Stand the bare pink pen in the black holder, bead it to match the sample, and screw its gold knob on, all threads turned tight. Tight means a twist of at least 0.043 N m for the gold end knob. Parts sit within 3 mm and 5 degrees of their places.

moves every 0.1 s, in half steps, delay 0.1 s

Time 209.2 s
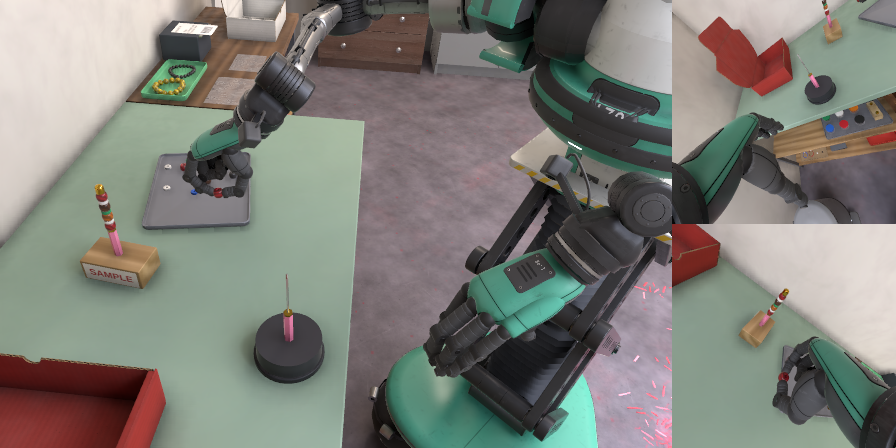C539 R462620412499600499402500520003t518534606i519559608m506545564r490542558l478541553e507573491 L547616344500600500597500523096t515512623i521394624m504394625r487393622l472396602e647588315

R565462396501522498500
R562464400500520500500e481496381
R562466400500518500500e478442386
R564466398500520500500e482404383
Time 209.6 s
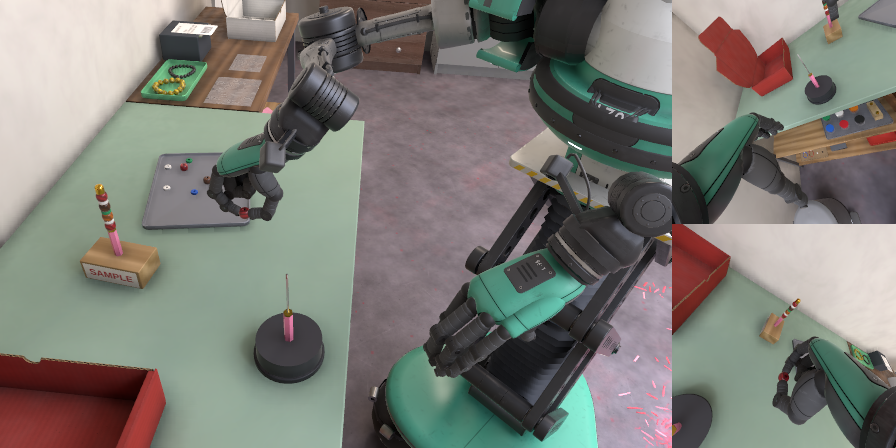C539 R476613391500600499406500535003t518534606i519559608m506545564r490542558l478541553e502578467 L547616344500600500597500523096t515512623i521394624m504394625r487393622l472396602e647588315

R559474403502518500500e497414387
R553486415500512500500e511446401
R543500432500506498500e515470426
R531508451e514478447
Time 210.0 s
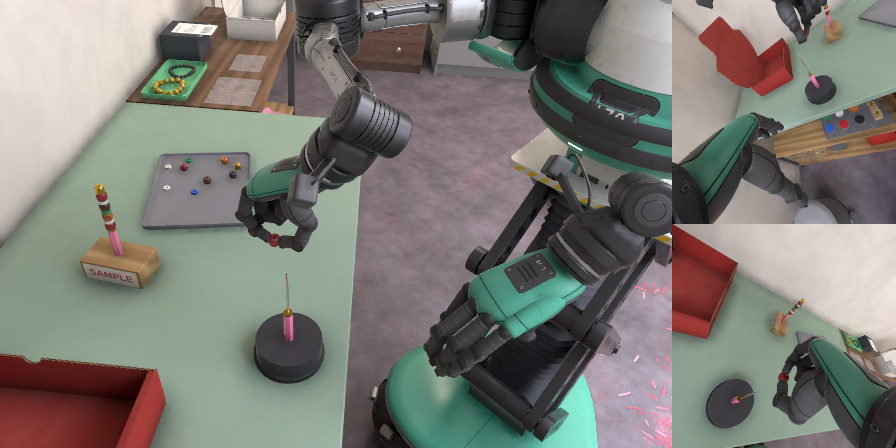C539 R489608370499600500411500546003t518534606i519559608m506545564r490542558l478541553e502562441 L547616343500600500597500523096t515512623i521394624m504394625r487393622l472396602e647588314

R518506471t500503499i500495497r500501499e509484471
hold
hold
hold
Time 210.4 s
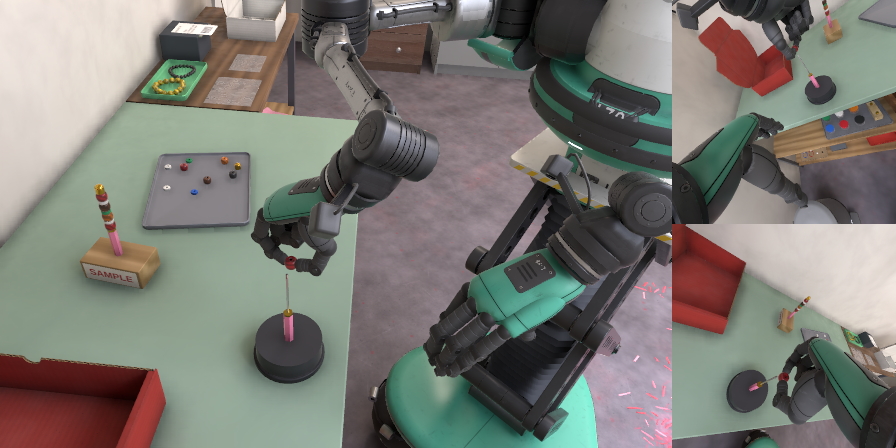C539 R492609364500600500412500547003t518533607i518558608m506545564r490542557l478541552e503560437 L547616344500600500597500523096t515512623i521394624m504394625r487393622l472396602e647587315

hold
R494508499
R489516498e500496500
R491520498e500490498
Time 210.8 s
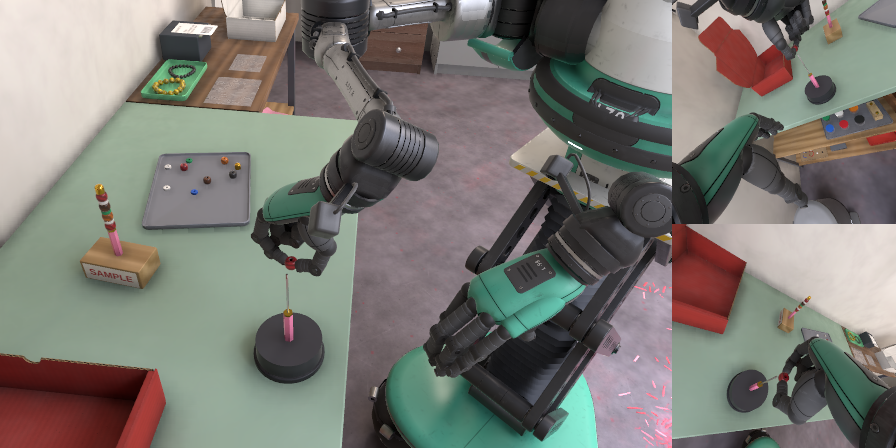C539 R491610364500600499412501547003t518533607i518558608m506545564r490542557l478541552e503560437 L547616344500600500597500523096t515512623i521394624m504394625r487393622l472396602e647588315

R498518499e500488498
R500524502e500492498
R500530502e500492502
R501540504e501500498
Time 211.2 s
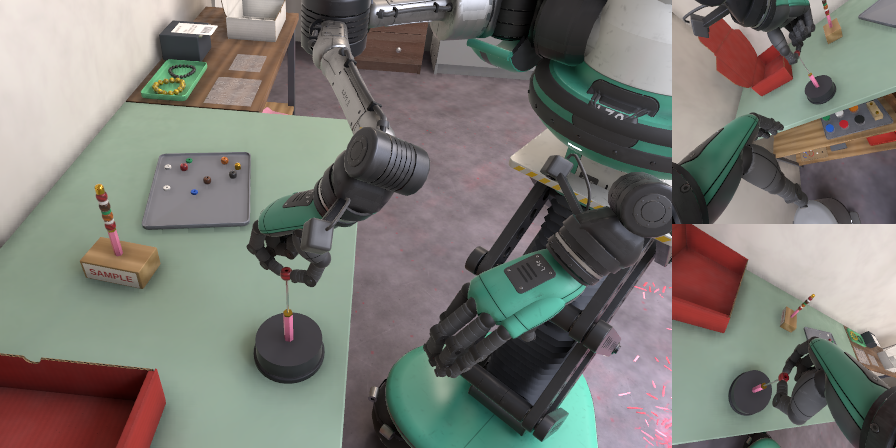C539 R490614364500600499412501547003t518533607i518558608m506545564r490542557l478541552e503558437 L547616343500600500597500523096t515512623i521394624m504394625r487393622l472396602e647588314

R501544504
R501550504
R501548504
R501544504
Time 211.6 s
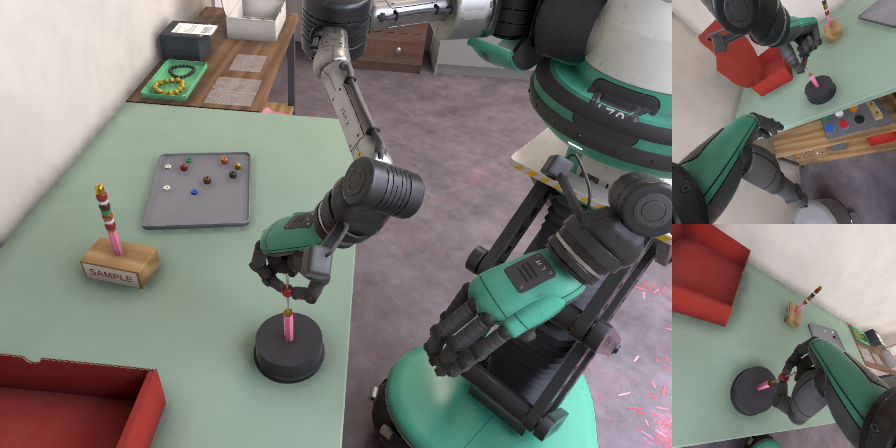C539 R491623365500600500412501547003t518533607i518558608m506545564r490542557l478541552e503560436 L547616344500600500597500523096t515512623i521394624m504394625r487393622l472396602e647588315

R503536503
R502520501
hold
R500500500
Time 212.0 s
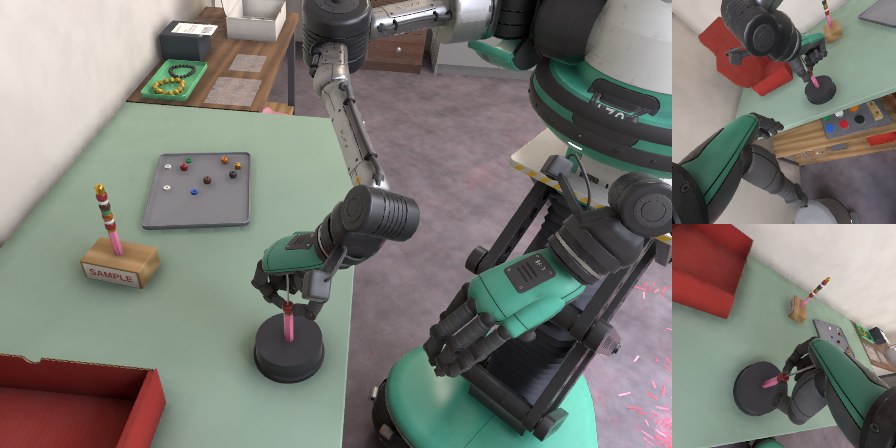C539 R491630365500600500412501547003t518533607i518558608m506545564r490542557l478541552e504564436 L547616344500600500597500523096t515512623i521394624m504394625r487393622l472396602e647588315

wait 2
Rt500502499i500498499
Rt500500501i500499500
Rt500499500i500501500
Rt500498500i500502500
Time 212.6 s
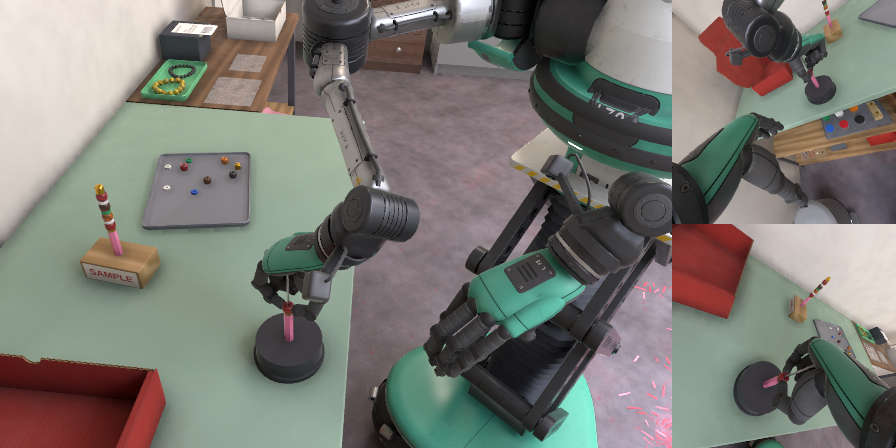C539 R491630365500600499412501547004t518533607i518559608m506545564r490542557l478541552e504564436 L547616344500600500597500523096t515512623i521394624m504394625r487393622l472396602e647588315

Rt500497500i500502500
hold
Rt500499500i500502500m500500502r500499501l500499501
Rt500501500m500499505r500500502l501498503
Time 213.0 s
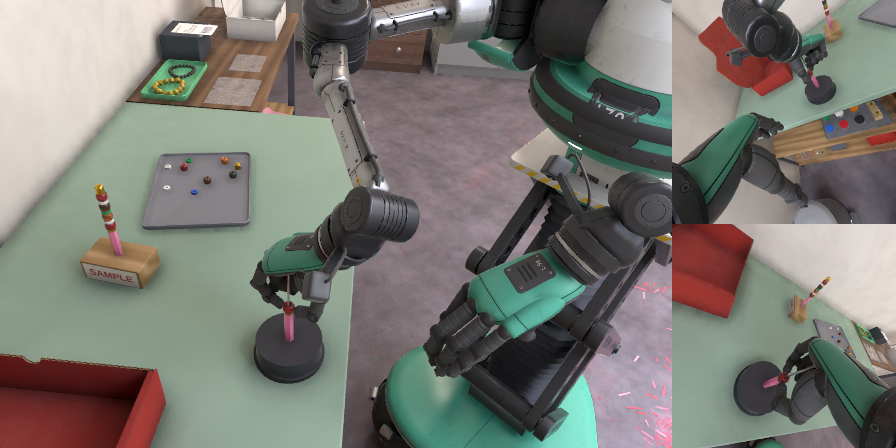C539 R491630365500600499412501547008t518530607i518561608m506545565r490542557l478541553e504564436 L547616344500600500597500523096t515512623i521394624m504394625r487393622l472396602e647588315

R504498509m500499507r500498506l500499502
R512496524m500500506l500500502
R519494543t500500499m500500504r500500504l500500502
R522492558500502500500r500500502e485490549
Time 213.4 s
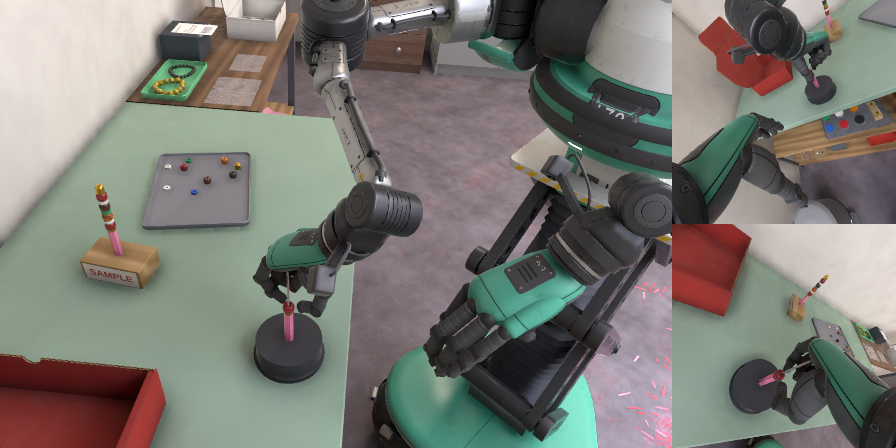C539 R492630368500600499412501547007t518531607i518563608m506544572r490540563l478540555e503564438 L547616343500600500597500523096t515512623i521394624m504394625r487393622l472396602e647588315

R502496574500506500500m500500502r500500502l500500502e484490562
R466502589500512500500r500500502e485492580
R432510599500516500500r500500502l501500502e487496592
R414512603501520498500e493496596
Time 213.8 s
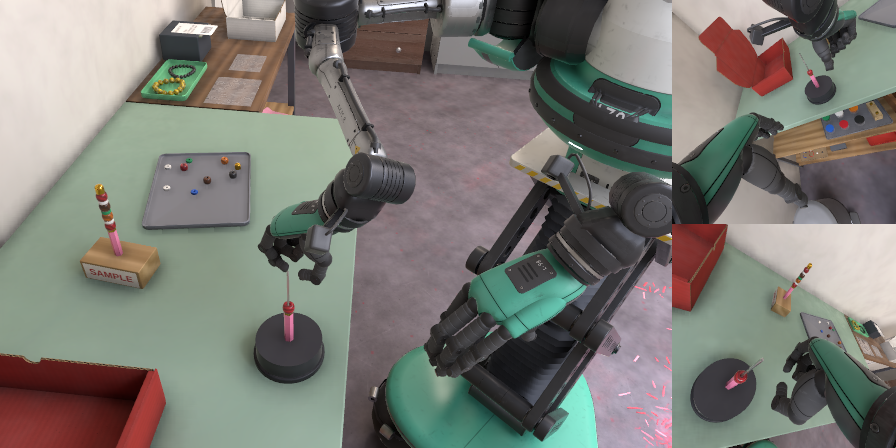C539 R490630384500600499414500551008t518530606i518563608m506544574r490540565l478540558e500562450 L547616343500600501597500523096t515512623i521394624m504394625r487393622l472396602e647588315

R408512605502520500500e499496589
R408512605500520500500l500499501e504496585
R410512604500520500500e509498578
R410512604500520500500e511500569
